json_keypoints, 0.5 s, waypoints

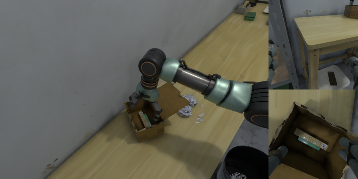R 617 -332 104, 16 12 -98, 95 -29 12, 95, tips 0 -57 146, 12 55 147, -12 55 147. L 456 322 35, 70 -66 -29, -70 -72 -5, 126, tips 0 75 145, 12 -74 147, -12 -74 147. Camera 471 -13 613, 33 -60 -73, -93 -35 -13
{"right": {"points": [597.9, -346.0, 221.3, 562.3, -315.0, 96.9, 671.2, -348.7, 110.3], "thumb": [0.0, -56.7, 145.9], "index": [11.5, 55.2, 146.9], "middle": [-11.5, 55.2, 146.9]}, "left": {"points": [372.2, 400.7, 70.3, 404.7, 269.6, 31.8, 506.5, 374.2, 38.8], "thumb": [0.0, 75.2, 145.4], "index": [11.5, -74.1, 146.5], "middle": [-11.5, -74.1, 146.5]}}

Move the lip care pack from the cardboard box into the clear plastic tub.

{"right": {"points": [609.8, -346.7, 158.0, 562.4, -315.3, 37.7, 672.3, -348.2, 40.5], "thumb": [0.0, -56.9, 145.9], "index": [11.5, 55.6, 146.8], "middle": [-11.5, 55.6, 146.8]}, "left": {"points": [372.2, 400.6, 70.1, 404.8, 269.5, 31.5, 506.5, 374.1, 38.7]}}
